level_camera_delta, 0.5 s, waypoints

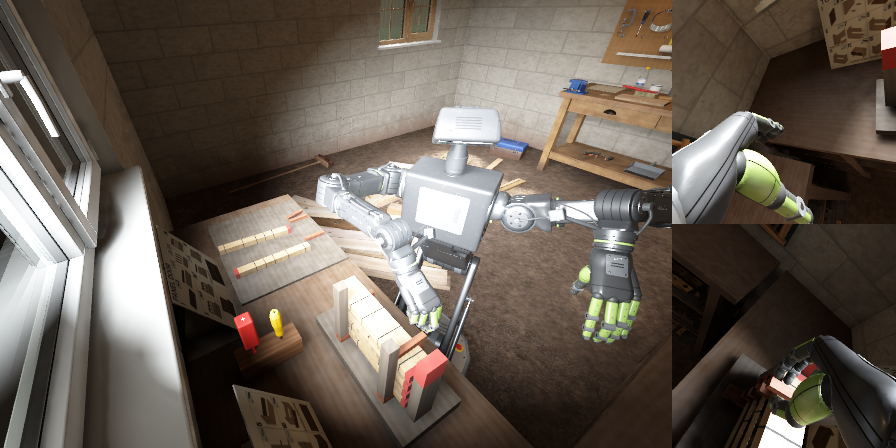R 183 628 465, 0 100 0, 53 0 -85, 22, tips 15 28 124, 23 66 126, 6 65 126, -10 41 66, -21 39 60. L 491 535 406, 0 100 0, 32 0 95, 96, tips 15 12 123, 21 -106 124, 4 -106 125, -13 -107 122, -28 -104 102. Base. Camera 896, -2 59 81, 100 3 0

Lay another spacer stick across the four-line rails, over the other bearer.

R401508662500499499499t500500500m500500500r500500499l500500500 L499500501500500500500 B500500500
